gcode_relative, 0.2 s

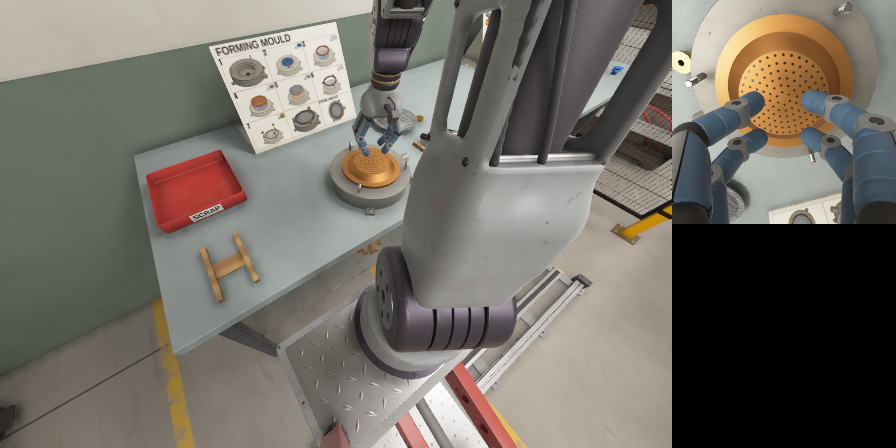R 658 -213 124, 1 0 -100, 37 93 1, 30, tips 18 -23 147, 18 23 147, -18 23 147, -18 -23 146. Base. Camera 283 151 490, 48 -31 -82, -54 -84 0

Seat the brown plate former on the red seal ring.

G91 G1 X6.3 Y-14.6 Z-1.6 A0.0 B0.0 C7.2 S29.6
